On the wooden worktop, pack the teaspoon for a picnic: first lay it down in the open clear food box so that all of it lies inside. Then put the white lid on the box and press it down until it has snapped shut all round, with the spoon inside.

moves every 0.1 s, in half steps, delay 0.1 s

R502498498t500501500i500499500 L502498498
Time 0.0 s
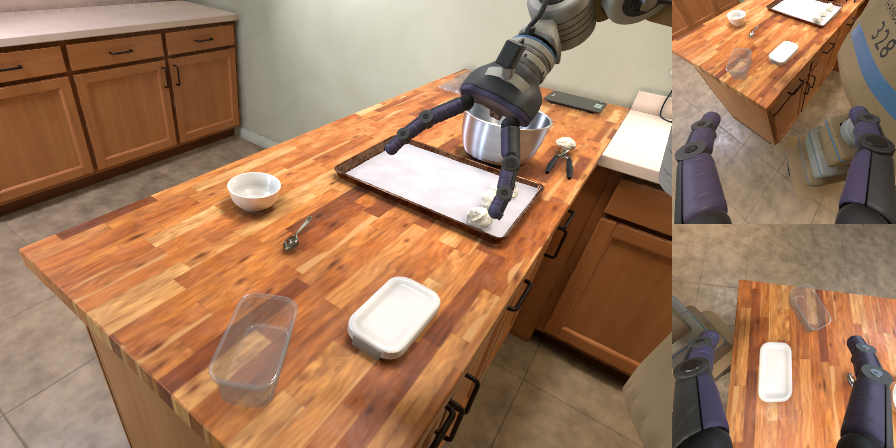C535 R535561365447572456424482563126t500426646i500574647e630515387 L526549237504555583600498497126t500575646i500426647e569497140

R494508511502500502500t500512500i500488500e490516513
R479522531504500503500e475528530
R463536551505498505500t500511499i500489499
R452550567509498506500t500507499i500490499
R449556573511500506500t500506500i500489500
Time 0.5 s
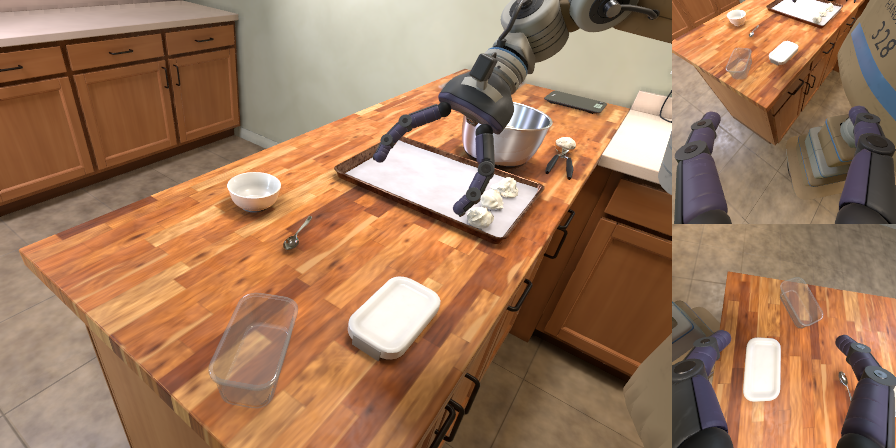C535 R529567373445572457424479561105t500439646i500561647e625519392 L526549237504555583600498497126t500575646i500426647e569497140

R449556573511500508500t500506500i500488500
R449556575511500508500t500506500i500488500
R449554575511500508500t500507500i500488500e439508526
R447556574513500506500t500507500i500488500
R447556574513502506500t500508500i500488500
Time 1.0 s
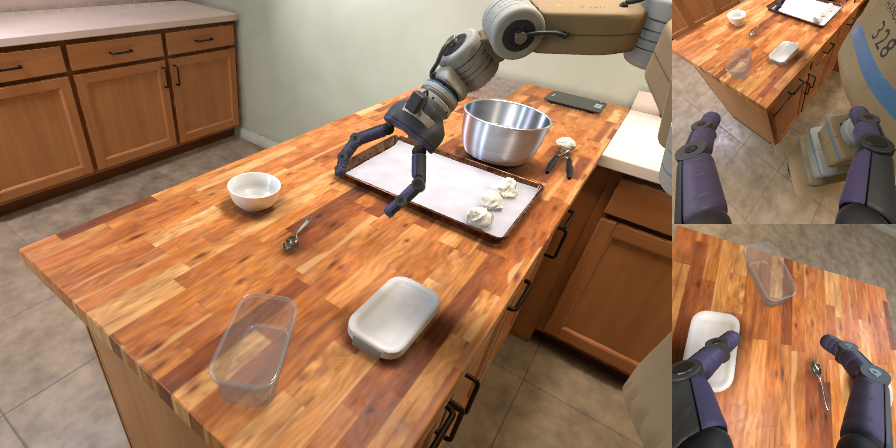C535 R514583393441572462425469558078t500448646i500543647e610522401 L526549237503555583600498497126t500575646i500426647e569497140

R448554572515502507500t500508500i500488500
R448552572518500503500t500508500i500488500
R452546567525498496500t500508500i500488500
R461534552532498489500t500511500i500488500
R467522539535498484500t500512500i500490500
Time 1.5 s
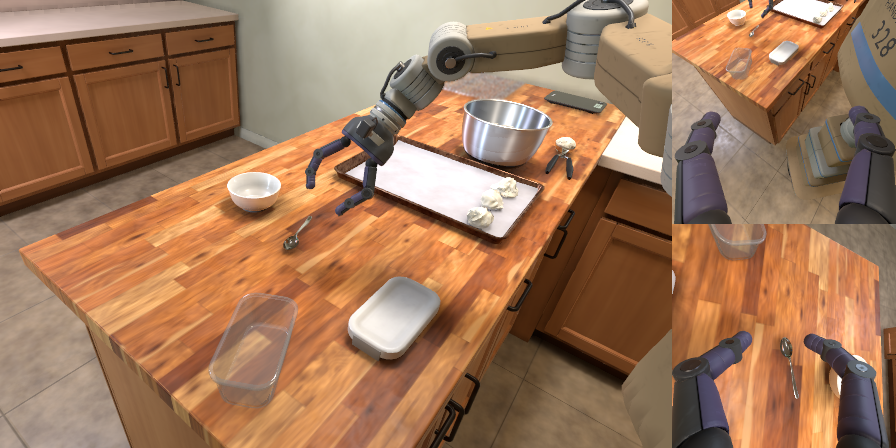C535 R500598413442577473423460551049t500461646i500526647e591526406 L526549237503555583600498497126t500575646i500426647e569497140

R477512527536496480500t500512500i500495500
R483506519534496479500t500512500i500496500
R488504514532496477500t500509500i500499500
R490502509533496475500t500506498i500488496
R493498505533496475500t500505500i500499500
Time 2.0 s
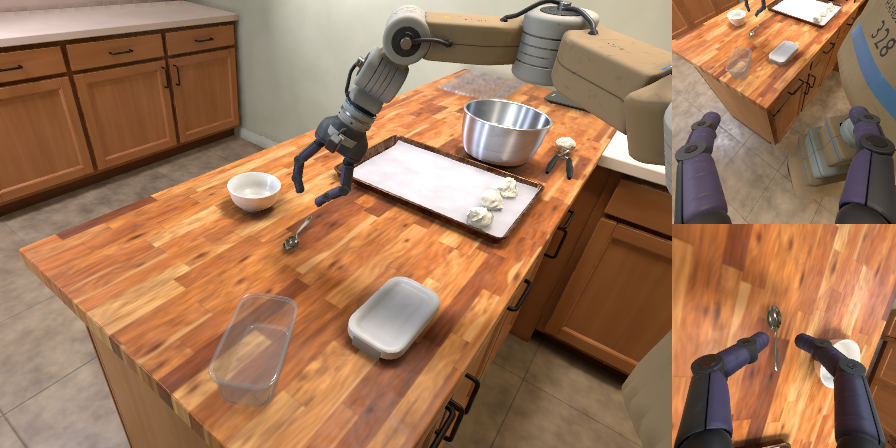C535 R494603420459591496414463535024t500478646i500519647e575530406 L526549237503555583600498497126t500575646i500426647e569497140

R495496503530498477500t500507498i500490497
R498498502526498480500t500513496i500484493
R498500500524496480500t500500501i500504501e446510483 Le498502502
R496500499522496479500e444492481 Le498502502
R494498501521498481500e445480479 Le498502500
